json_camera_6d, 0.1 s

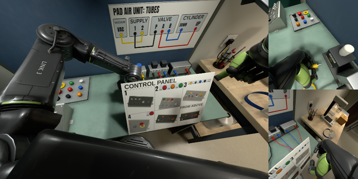R 287 -37 301, -24 52 82, 89 -23 40, 14, tips 17 27 106, 17 68 107, 6 43 74, -10 40 66, -21 39 60. L -53 -32 639, 25 13 96, 93 -32 -20, 2, tips 18 -34 106, 19 -57 108, 7 -46 63, -10 -43 56, -22 -42 51. Base. Head 10 55. Camera 548, 0 -57 -82
{"right": {"position": [0.287, -0.037, 0.301], "rotation": [-0.395, -0.824, 0.406, 0.886, -0.226, 0.404], "gripper": 0.014, "thumb": [0.017, 0.027, 0.106], "index": [0.017, 0.068, 0.107], "middle": [0.006, 0.043, 0.074], "ring": [-0.010, 0.040, 0.066], "little": [-0.021, 0.039, 0.060]}, "left": {"position": [-0.053, -0.032, 0.639], "rotation": [-0.279, -0.939, 0.204, 0.928, -0.318, -0.196], "gripper": 0.002, "thumb": [0.018, -0.034, 0.106], "index": [0.019, -0.057, 0.108], "middle": [0.007, -0.046, 0.063], "ring": [-0.010, -0.043, 0.056], "little": [-0.022, -0.042, 0.051]}, "base": [0.000, 0.000, 0.000], "head": [0.167, 0.961]}

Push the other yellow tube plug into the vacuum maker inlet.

{"right": {"position": [0.287, -0.037, 0.301], "rotation": [-0.396, -0.823, 0.407, 0.887, -0.227, 0.403], "gripper": 0.014, "thumb": [0.017, 0.026, 0.106], "index": [0.018, 0.068, 0.107], "middle": [0.006, 0.043, 0.074], "ring": [-0.010, 0.040, 0.066], "little": [-0.021, 0.039, 0.060]}, "left": {"position": [-0.057, -0.042, 0.649], "rotation": [-0.279, -0.938, 0.204, 0.928, -0.318, -0.195], "gripper": 0.000, "thumb": [0.019, -0.043, 0.101], "index": [0.020, -0.048, 0.103], "middle": [0.007, -0.046, 0.063], "ring": [-0.011, -0.044, 0.055], "little": [-0.021, -0.041, 0.051]}, "base": [0.000, 0.000, 0.000], "head": [0.166, 0.961]}
